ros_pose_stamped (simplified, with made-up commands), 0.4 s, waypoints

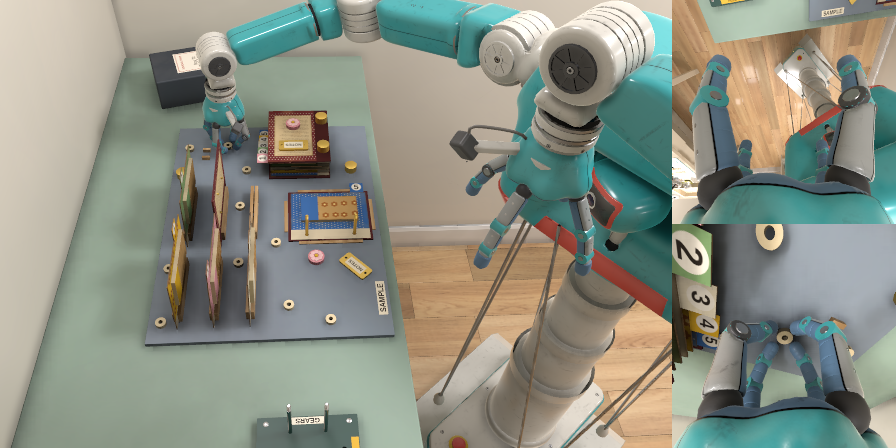R 309 -726 21, 0 0 -100, 49 -87 0, 24, tips 0 -19 123, 18 0 123, 0 18 123, -18 0 123. L 352 -35 397, 0 0 -100, 0 -100 0, 126, tips 0 73 123, 73 0 123, 0 -73 123, -73 0 123. Base. Camera 804 142 883, -45 -48 -75, -75 66 3
right_pose: {position: {x: 0.3088, y: -0.7260, z: 0.0211}, orientation: {x: 0.967, y: 0.254, z: -0.002, w: 0.000}}
right_gripper: {position: 0.0235}
right_thumb: {thumb_x: 0.0000, thumb_y: -0.0185, thumb_z: 0.1230}
right_index: {index_x: 0.0182, index_y: 0.0000, index_z: 0.1228}
right_middle: {middle_x: 0.0000, middle_y: 0.0184, middle_z: 0.1229}
right_ring: {ring_x: -0.0183, ring_y: 0.0000, ring_z: 0.1229}
left_pose: {position: {x: 0.3521, y: -0.0346, z: 0.3965}, orientation: {x: 1.000, y: 0.000, z: -0.001, w: 0.001}}
left_gripper: {position: 0.1261}
left_thumb: {thumb_x: 0.0000, thumb_y: 0.0727, thumb_z: 0.1231}
left_index: {index_x: 0.0728, index_y: 0.0000, index_z: 0.1231}
left_middle: {middle_x: 0.0000, middle_y: -0.0728, middle_z: 0.1231}
left_ring: {ring_x: -0.0728, ring_y: 0.0000, ring_z: 0.1231}
base: {forward: 0.0000, left: 0.0000, turn_left: 0.000}

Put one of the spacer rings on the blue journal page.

right_pose: {position: {x: 0.3085, y: -0.7267, z: 0.0169}, orientation: {x: 0.967, y: 0.253, z: -0.002, w: 0.001}}
right_gripper: {position: 0.0113}
right_thumb: {thumb_x: 0.0000, thumb_y: -0.0112, thumb_z: 0.1231}
right_index: {index_x: 0.0123, index_y: 0.0000, index_z: 0.1228}
right_middle: {middle_x: 0.0000, middle_y: 0.0126, middle_z: 0.1229}
right_ring: {ring_x: -0.0119, ring_y: 0.0000, ring_z: 0.1229}
left_pose: {position: {x: 0.3525, y: -0.0357, z: 0.3965}, orientation: {x: 1.000, y: 0.000, z: -0.001, w: 0.000}}
base: {forward: -0.0001, left: 0.0000, turn_left: -0.001}
